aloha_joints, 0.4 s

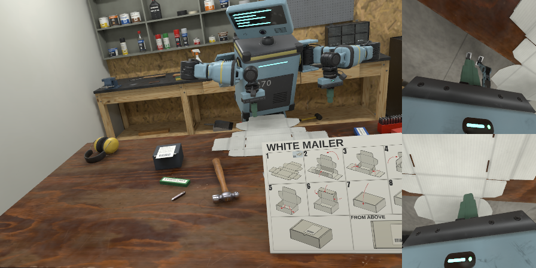R joints 131 48 -108 123 -80 80 -108, 400 -199 110, -1 1 -100, 0 -100 -1, 0. L joints 113 49 -86 123 -87 93 -106, 406 200 112, 1 0 -100, 1 -100 0, 0. Torso joints 452. Base. Camera 1843 -587 633, -93 7 -37, 13 98 -15
[1.969, 0.864, -1.507, 2.140, -1.515, 1.628, -1.854, 0.00, 2.289, 0.839, -1.887, 2.146, -1.389, 1.400, -1.888, 0.00, 0.452, 0.000, 0.000, 0.000]

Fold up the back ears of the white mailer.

[1.971, 0.859, -1.507, 2.138, -1.514, 1.630, -1.852, 0.00, 2.289, 0.842, -1.888, 2.147, -1.391, 1.400, -1.890, 0.00, 0.452, 0.001, -0.001, -0.020]
